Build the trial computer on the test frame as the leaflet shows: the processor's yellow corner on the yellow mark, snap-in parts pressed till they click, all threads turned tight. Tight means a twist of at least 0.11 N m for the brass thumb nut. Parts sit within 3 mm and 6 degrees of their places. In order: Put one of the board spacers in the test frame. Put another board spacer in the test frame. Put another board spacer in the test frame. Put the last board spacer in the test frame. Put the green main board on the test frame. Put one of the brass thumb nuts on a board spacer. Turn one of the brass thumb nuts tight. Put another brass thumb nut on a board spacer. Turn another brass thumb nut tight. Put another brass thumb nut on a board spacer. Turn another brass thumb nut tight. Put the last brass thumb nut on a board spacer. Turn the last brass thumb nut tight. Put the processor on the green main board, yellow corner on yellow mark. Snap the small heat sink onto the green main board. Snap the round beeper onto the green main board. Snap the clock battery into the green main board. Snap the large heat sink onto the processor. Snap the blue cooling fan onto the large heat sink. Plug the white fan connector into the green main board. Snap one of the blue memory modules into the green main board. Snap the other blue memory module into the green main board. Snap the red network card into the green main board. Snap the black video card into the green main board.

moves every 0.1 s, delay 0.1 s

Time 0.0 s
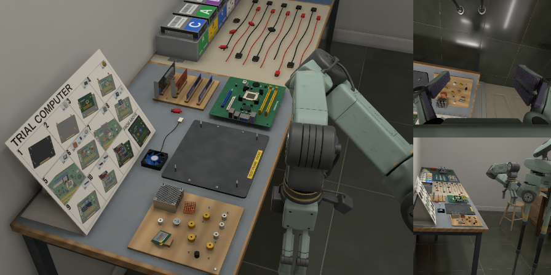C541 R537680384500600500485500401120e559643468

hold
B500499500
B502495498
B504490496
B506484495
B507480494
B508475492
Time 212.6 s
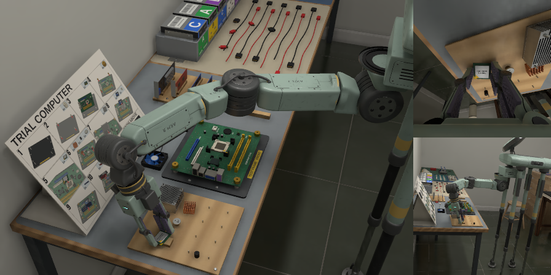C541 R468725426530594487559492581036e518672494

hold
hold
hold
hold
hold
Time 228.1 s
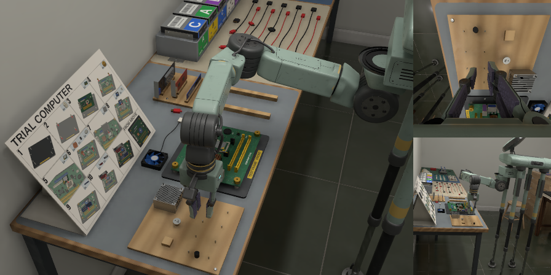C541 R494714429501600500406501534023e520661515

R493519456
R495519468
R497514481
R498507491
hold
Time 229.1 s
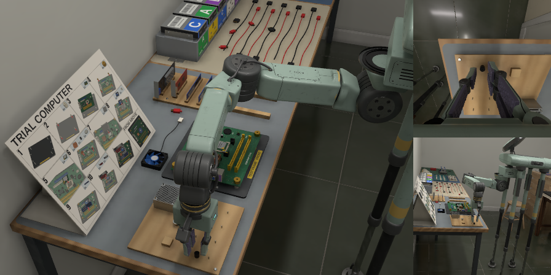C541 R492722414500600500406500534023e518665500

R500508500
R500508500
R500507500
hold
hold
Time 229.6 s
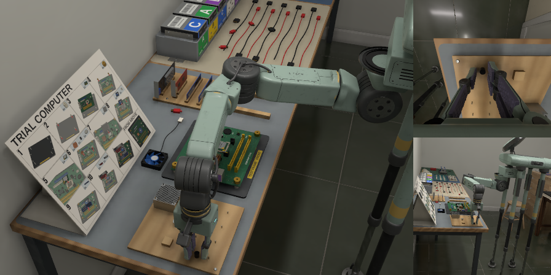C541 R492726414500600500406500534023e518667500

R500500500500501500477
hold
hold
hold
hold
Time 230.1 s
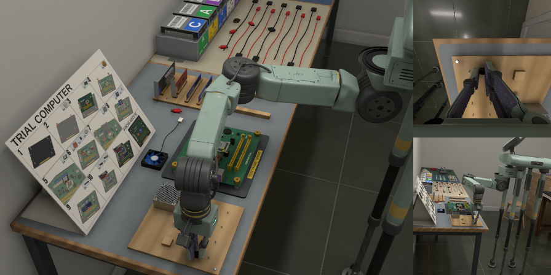C541 R492726414500600500406500534010e518667500

hold
hold
hold
hold
hold
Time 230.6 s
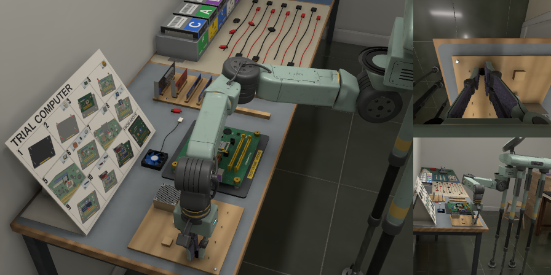C541 R492726414500600500406500534010e518667500

R500493500
R500484501
R501473506
R503467514
R507472527
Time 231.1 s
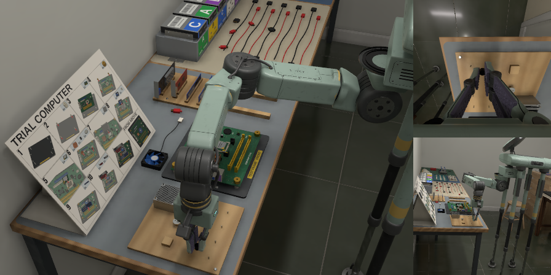C541 R492716416500600499406500534010e519662503

R510483538501499500500
R512493547e506499547
R513498551
R514501555
R514501554
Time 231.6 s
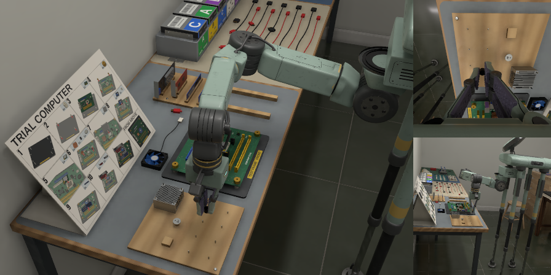C541 R499711440499600500406499534010e523660527

R515501555
R515500555
R514500553
R514501553
R514501554e532509546
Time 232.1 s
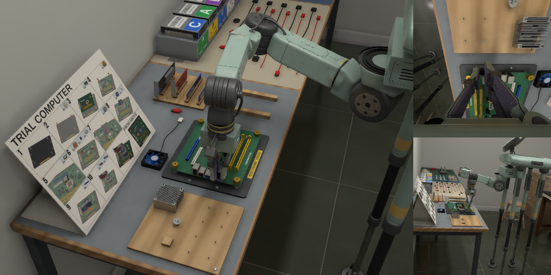C541 R507711469499600500406499534010e537661554

R514500555
R514500555
R514500555e545498539
R514501553e549491535
R514501553e551494532
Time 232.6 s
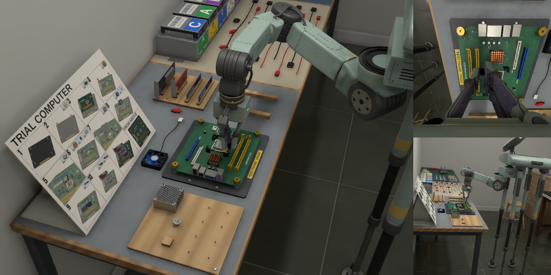C541 R515711497499600500406499534010e560662575

R514501550e547504527
R512503546e541510521
R509511534e530515515
R506518523e520513509
R502518511
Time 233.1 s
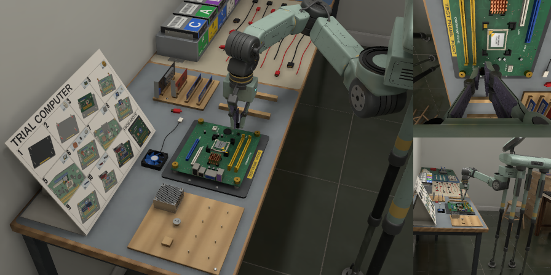C541 R521716518499600500406499534010e580668586

R500513504500499500500
R500507500
hold
R500500500
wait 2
R500501500
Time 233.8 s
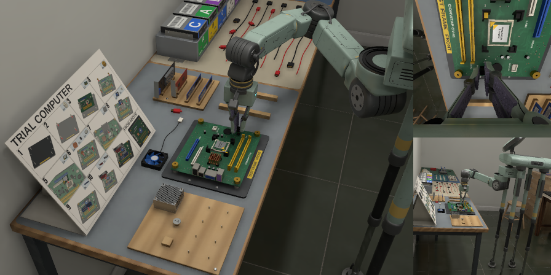C541 R521719519499600500406499533010e581669586

R500502500500501499500
R500505500
R500508500
R500510499
R500510500
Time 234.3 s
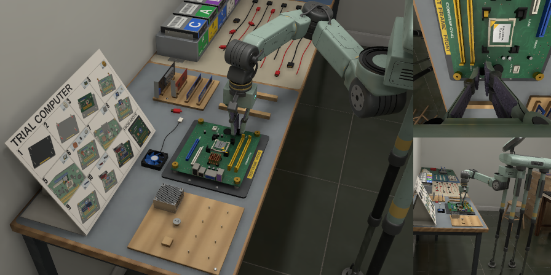C541 R521722519500600500406500534010e580671586

R500508500
hold
hold
R500503500
R500499500
R500498500
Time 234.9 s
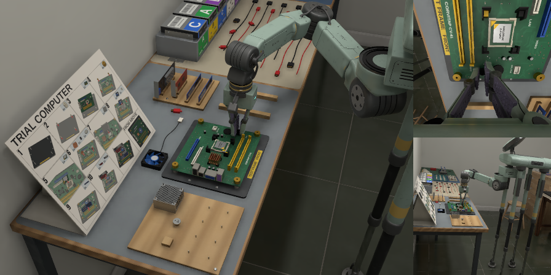C541 R521722519500600500406500534009e580670586

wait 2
R500499500500500500510
R500500501
hold
R500501500
hold
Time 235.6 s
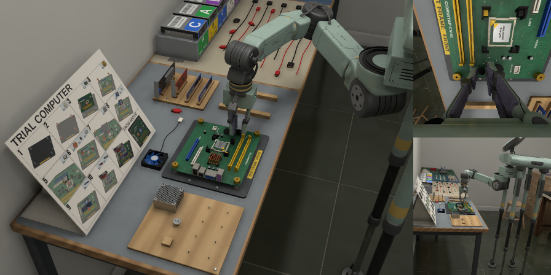C541 R521722519500600500406500534020e580670586

hold
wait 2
R500492500
R500484500
R499479497
R497479493500500500510
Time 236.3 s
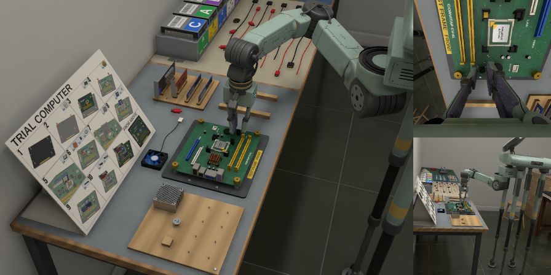C541 R521717519500600500406500534020e580667586

R491487482
R485495471
R479500459
R476500453
R475500449500500501500
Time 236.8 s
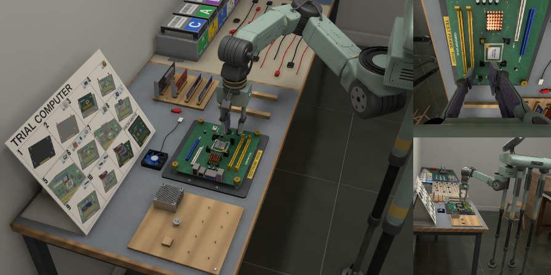C541 R513713505501600500406501534030e562662576

R475500448e453495464
R475500449e455498460
R475500449
R474500448
R474500449
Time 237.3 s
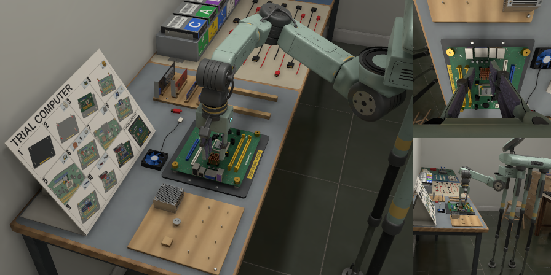C541 R500713478500600501406500534030e538660555

R475500449
R475500449
R474500448
R474501450
R478502456
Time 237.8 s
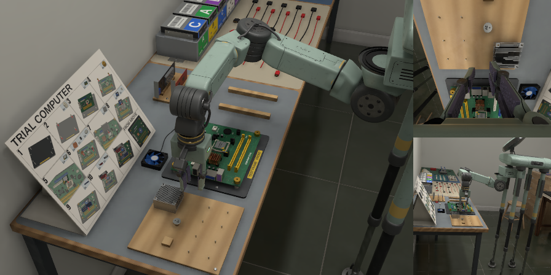C541 R486713451501600501406500534030e524659529

R481504463
R488512477
R493519488
R497519496
R499514500
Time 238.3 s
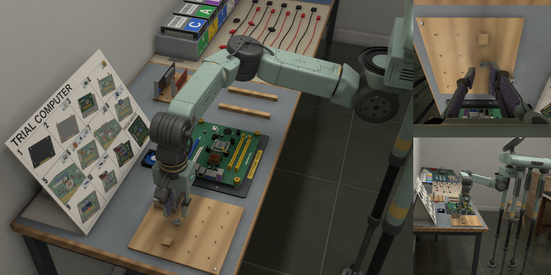C541 R479718437500600501406500534030e520662517

R500508500
hold
hold
hold
R500503501
R500507501
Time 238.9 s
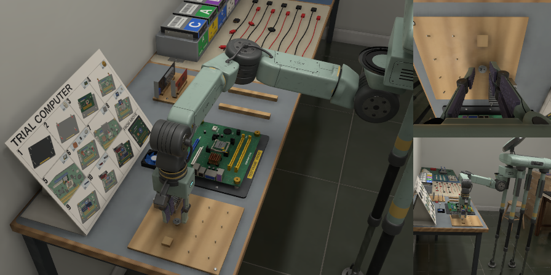C541 R479721437500600500406500534030e520664517

R500510501
R500509501
hold
hold
R500500500
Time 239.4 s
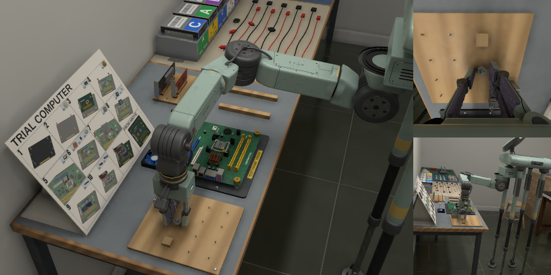C541 R479725437500600500406500534030e520665518

R500500500500500500485
hold
hold
hold
hold
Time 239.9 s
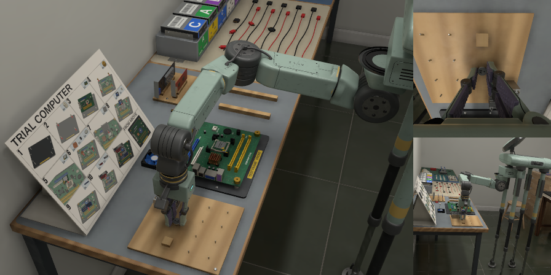C541 R479725437500600500406500534019e520665518

hold
R500500500500500500496
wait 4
R500493500
R500484501
R502474504
R504470511
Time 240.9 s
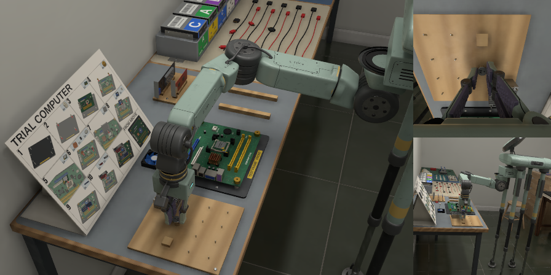C541 R479721438500600500406500534018e521662518

R509478524
R514490536
R518498546
R520499551e519503550
R521500554
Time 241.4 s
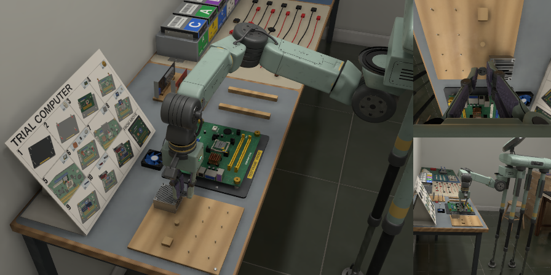C541 R486713454499600500406499534018e528659538

R521501555
R521501553
R521500553
R520500554
R520500554500500499500
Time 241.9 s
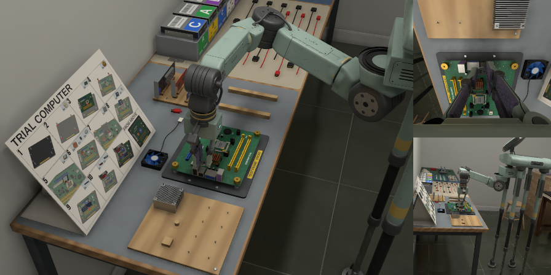C541 R497713483499600500406499534018e545660563

R521500554
R521501553
R520502552
R519503550
R516510541
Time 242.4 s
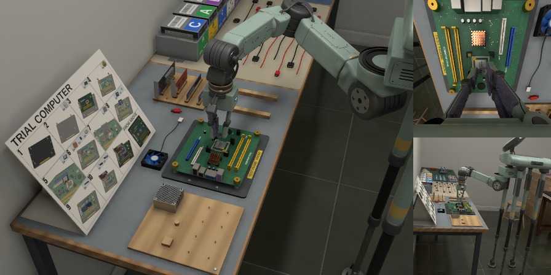C541 R508713511499600499406499534018e569664581

R512517530e526516514
R506518517
R502514507
R500508501
hold
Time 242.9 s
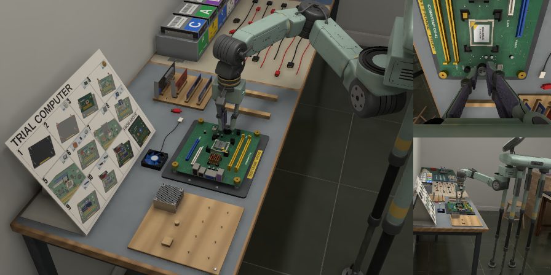C541 R513720522500600500406500534018e577669585

hold
hold
R500501500
R500503500500499500500
R500505500
R500505500
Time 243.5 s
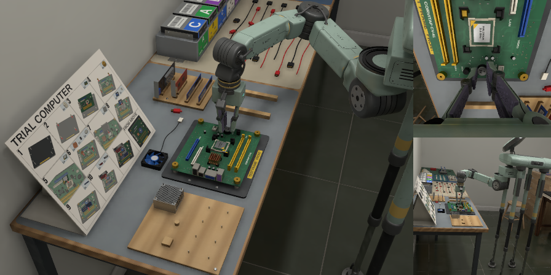C541 R513722522500600500406500533018e577670585

hold
hold
hold
R500500500500500500510
R500499500500500500506
hold
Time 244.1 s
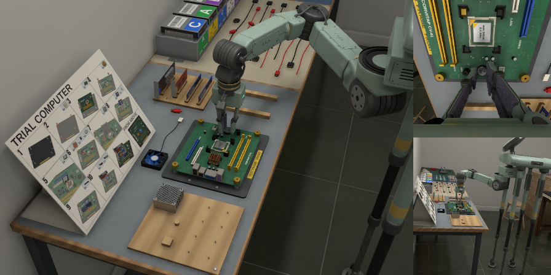C541 R513722522500600500406500533022e577670585

hold
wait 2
R500498500
R500496500500500500476
R501496499
R501499499500500499500
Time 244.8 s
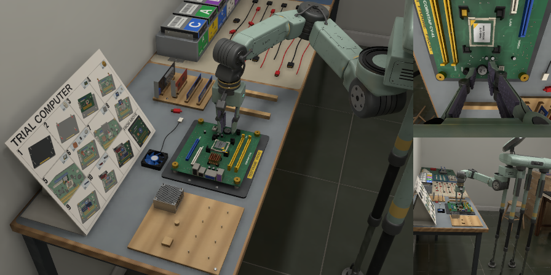C541 R513721522500600500406500533023e577669585

hold
hold
R500503500
R500506500
R500509500
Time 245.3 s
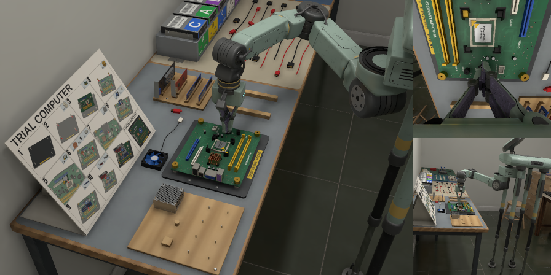C541 R513722522501600500406501533000e577670585

R501510500
R500512500
R500515500
hold
hold
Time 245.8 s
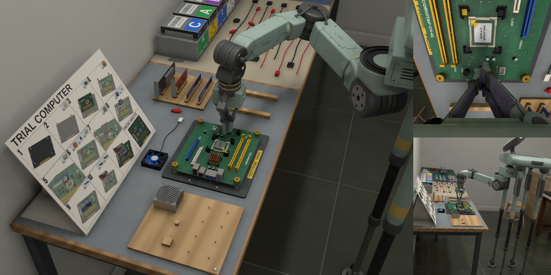C541 R513723522500600500406499533000e577670585

R500508500
R500499500
R500484500
R500471498500500500540
R496473492500500500540
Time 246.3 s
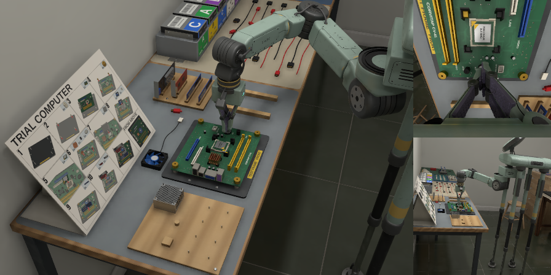C541 R513717522500600500406500533000e577667585

R490485484500500500540
R482495472500500500540
R477499460500500500540
R473500454500501500540
R471501451500501500540
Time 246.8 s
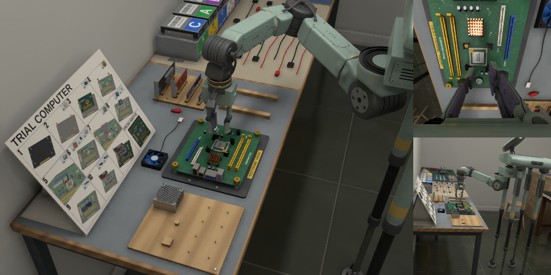C541 R503713506501600500406501533037e560662575

R471500451500500501537
R472500452
R471500451
R471500451e464503458
R470500451e466503454
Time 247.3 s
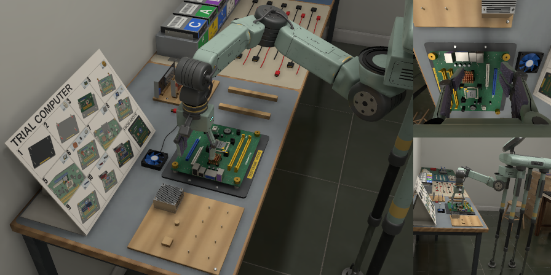C541 R487713479501600500406501533074e537660554

R471501452
R473501454
R476501459
R481504470
R488507482
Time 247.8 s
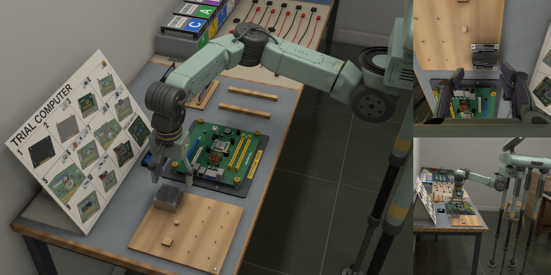C541 R474714457501600500406501533074e525661531

R494506492
hold
hold
hold
R500504500
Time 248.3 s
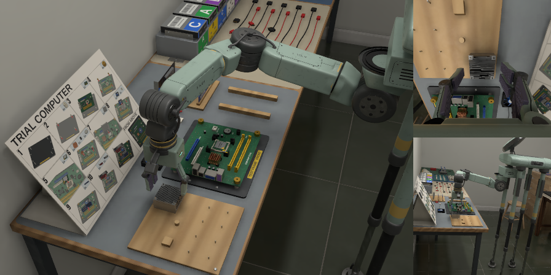C541 R473715455500600500406500533074e524662529

R500509500
R500515501
R500518501
R500516500500501500500
R500511500
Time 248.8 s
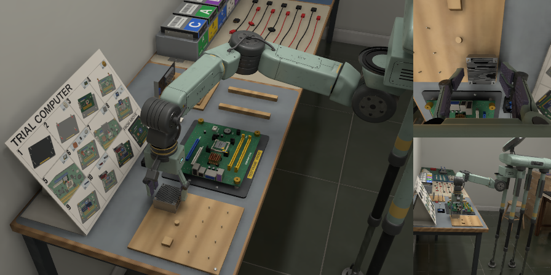C541 R473722455500600500406500534074e523665530

R500506500
hold
hold
R500499500500500501475
hold
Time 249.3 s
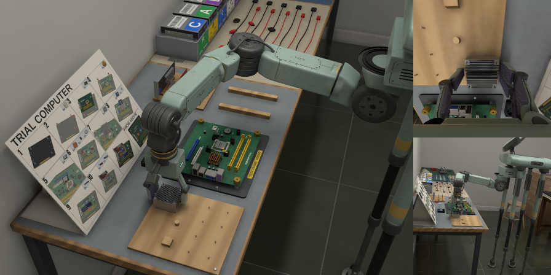C541 R473724455500600500406500534073e523666530

R500500500500500500500
hold
hold
hold
hold
